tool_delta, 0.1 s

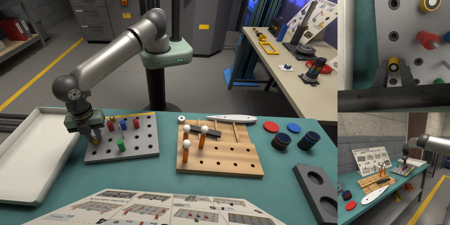R -279 494 370, 0 100 0, 98 0 22, 20. Base. Camera 538, -1 70 71, 100 1 0

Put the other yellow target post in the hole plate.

R499500500500500500514 B500500500
